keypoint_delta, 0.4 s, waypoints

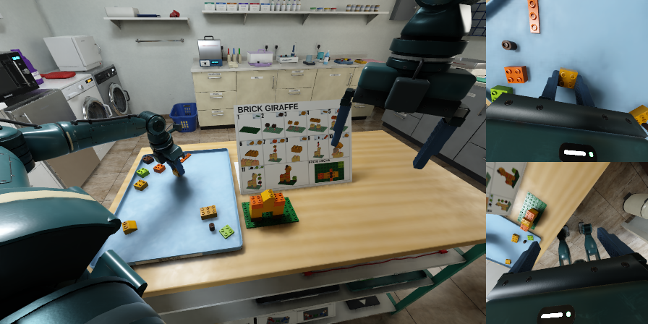R 218 167 265, 0 100 0, 84 0 -54, 110. L -242 440 549, 12 98 18, 82 1 -57, 31. Base. Camera 482, 0 59 80, 100 0 0

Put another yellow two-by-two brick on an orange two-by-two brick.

R500500500 L612427444481500503539500476 B500500500
